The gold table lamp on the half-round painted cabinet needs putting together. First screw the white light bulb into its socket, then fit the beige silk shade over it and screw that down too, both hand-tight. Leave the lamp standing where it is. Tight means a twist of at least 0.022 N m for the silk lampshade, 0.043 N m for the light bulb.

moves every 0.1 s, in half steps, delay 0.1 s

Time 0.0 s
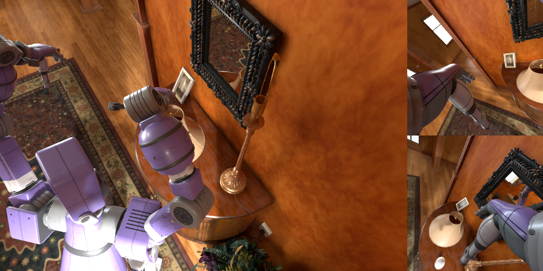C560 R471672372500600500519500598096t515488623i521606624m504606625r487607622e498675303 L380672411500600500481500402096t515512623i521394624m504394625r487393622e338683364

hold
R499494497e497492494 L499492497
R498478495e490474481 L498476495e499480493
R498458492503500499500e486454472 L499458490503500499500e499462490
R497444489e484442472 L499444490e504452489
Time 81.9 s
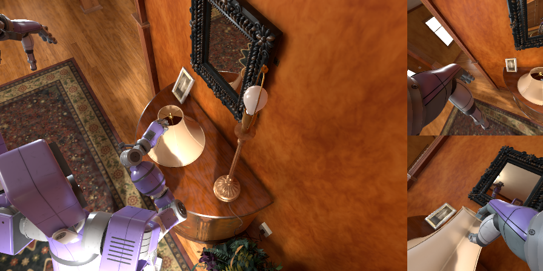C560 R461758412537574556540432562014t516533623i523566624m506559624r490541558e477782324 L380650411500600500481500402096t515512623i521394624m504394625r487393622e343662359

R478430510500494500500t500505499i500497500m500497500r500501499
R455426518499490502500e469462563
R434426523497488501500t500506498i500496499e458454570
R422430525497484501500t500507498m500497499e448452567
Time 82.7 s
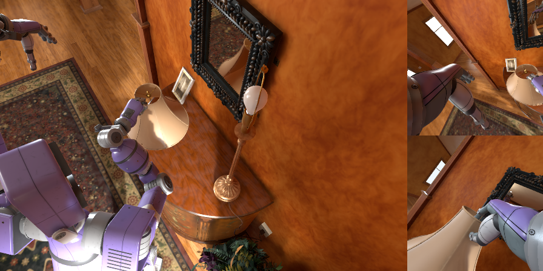C560 R439729420527577559531436570010t515536623i523564624m506557625r490543556e461765349 L380650411500600500481500402096t515512623i521394624m504394625r487393622e343662359

R451408514507484499500t501507498e506410550
R463396509510484499500e507414541
R479390504515484497500e519414531
R496392500518486496500e522428522
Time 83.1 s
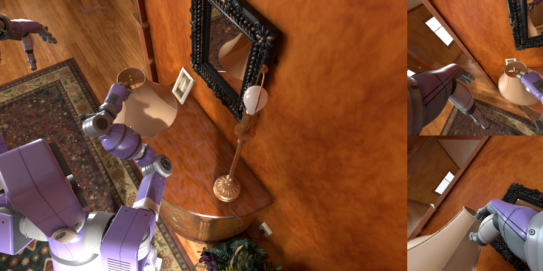C560 R428709424520574564522433571009t515536623i523563624m506557624r490543556e461745360 L380650411500600500481500402096t515512623i521394624m504394625r487393622e343662359

R510390494520488497500e520440514
R518392492523488497500e523446508
R523392488524490495500e544434504
R527396485524492495500e564418497
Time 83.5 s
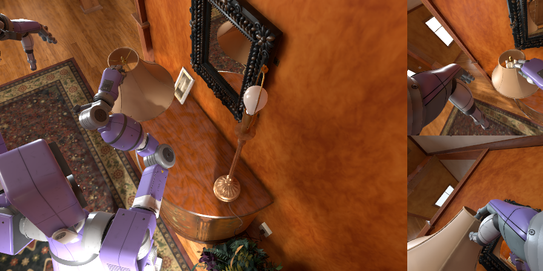C560 R428686423515564575514423563009t515536623i523564624m506557624r490543556e466731363 L380650411500600500481500402096t515512623i521394624m504394625r487393622e343662359

R531394481521494496500e573404489
R532402477518496496500e566408480
R533402470518498496500e549422479
R532402468515498497500e528438484
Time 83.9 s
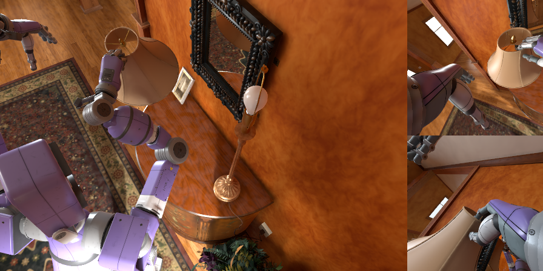C560 R434664420514552584509415552009t515536623i523564624m506557624r490543556e479713361 L380650411500600500481500402096t515512623i521394624m504394625r487393622e343662359

R531406465513500498500e512448486
R532408460513502498500e508448486
R533406454513504498500e508444482
R533414454508506498500
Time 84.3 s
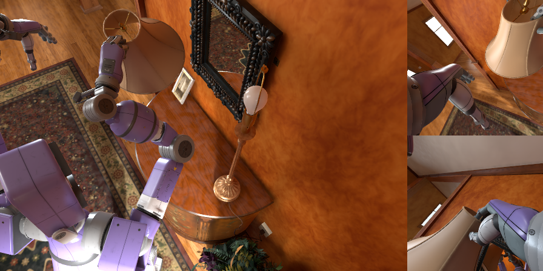C560 R440646414514545588507411544009t515536623i523564624m506557624r490543556e483700358 L380650411500600500481500402096t515512623i521394624m504394625r487393622e343662359

R532414452508506498500
R532418447505508498500
R531420446505508498500
R532418444505508498500
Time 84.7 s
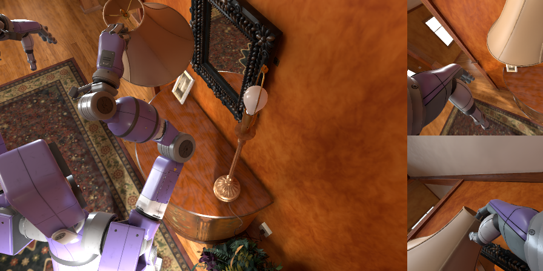C560 R448625402519540590508408539009t515536623i523564624m506557624r490543556e484687354 L380650411500600500481500402096t515512623i521394624m504394625r487393622e343662359

R532420444505510498500
R533420443504510500500
R532422444503510499500
R532422444504510498500e496440454
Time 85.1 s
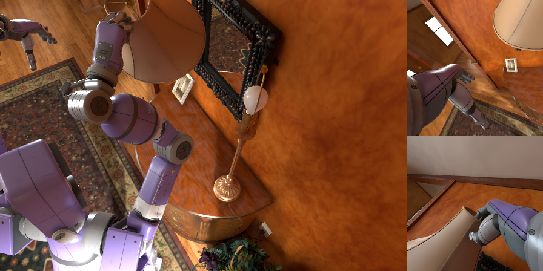C560 R455608391525537589510407536009t515536623i523564624m506557624r490543556e482674347 L380650411500600500481500402096t515512623i521394624m504394625r487393622e343662359

R532422444505510498500e494442450 Le500500500
R533420443505508498500
R527430449504508500500
R522440457504506500500
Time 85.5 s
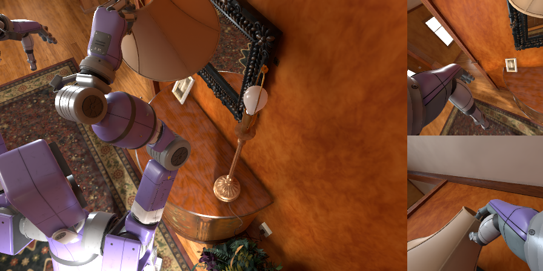C560 R462591379532536588512407534009t515536623i523564624m506557624r490543556e481662337 L380650411500600500481500402096t515512623i521394624m504394625r487393622e343662359

R514464476503504499500
R506484490
R503496499
hold
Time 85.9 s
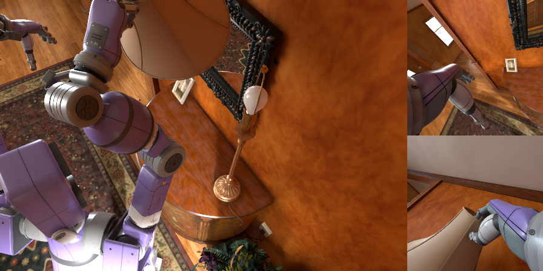C560 R466583373534535587513406533009t515536623i523564624m506557624r490543556e478656331 L380650411500600500481500402096t515512623i521394624m504394625r487393622e343662359

hold
R502490485504508498500
R505482471506516497500
R508472454508524498500
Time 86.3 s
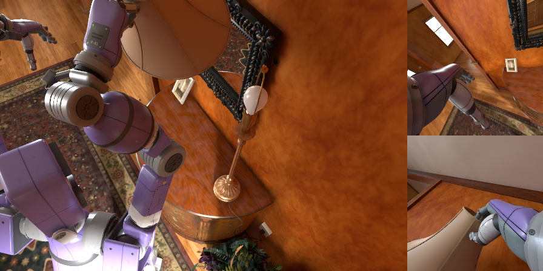C560 R466582372536534587513406532009t515536623i523564624m506557624r490543556e478655330 L380650411500600500481500402096t515512623i521394624m504394625r487393622e343662359

R512466447508530498500
R514462439509534496500
R516466440509532496500
R522474441506532497500
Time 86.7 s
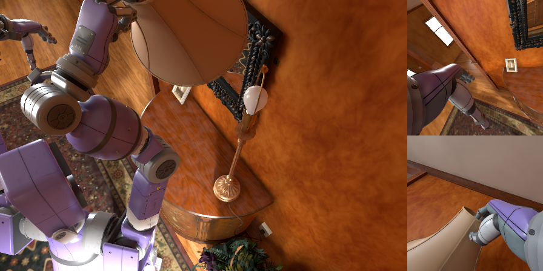C560 R469576363551530581517405525009t515536623i523564624m506557624r490543556e474650324 L380650411500600500481500402096t515512623i521394624m504394625r487393622e343662359

R530484443505532498500
R540502449503530499500
R549518454501528503500
R558534471497522505500
